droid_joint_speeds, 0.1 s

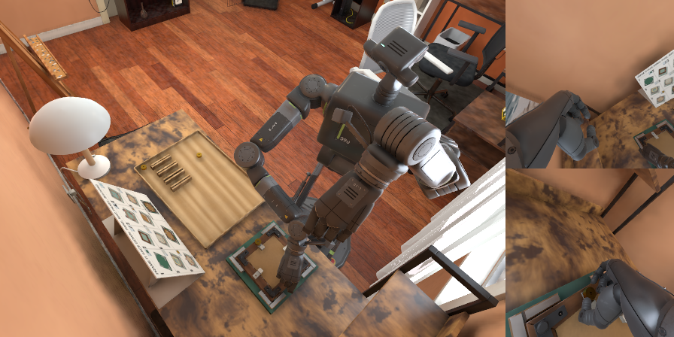R joints 63 16 -87 88 30 -63 62, 500 42 53, 0 1 -100, 94 35 1, 17, tips 17 24 107, 17 70 108, 6 43 74, -10 40 66, -22 39 59. L joints 121 -1 -56 33 65 -98 18, 581 35 621, 0 0 -100, -97 25 0, 6, tips 17 -32 106, 18 -62 108, 6 -43 74, -10 -41 66, -22 -39 59. Torso joints 319. Base. Camera 893 35 1145, -53 -27 -81, -56 82 8

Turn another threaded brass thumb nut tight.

[-0.04, 0.06, -0.01, 0.03, -0.03, 0.04, 0.00, 0.83, -0.005, 0.020, -0.001, 0.001, -0.015, 0.000, 0.000, 0.000, 0.000, 0.000, 0.000, 0.000, 0.000, 0.000, 0.000, 0.00, 0.00, 0.00, 0.00, 0.00, 0.00, 0.00, 0.94, 0.000, 0.000, 0.000, 0.000, 0.000, 0.000, 0.000, 0.000, 0.000, 0.000, 0.000, 0.000, 0.000, 0.000, 0.000, 0.000, 0.000, 0.000, 0.00]
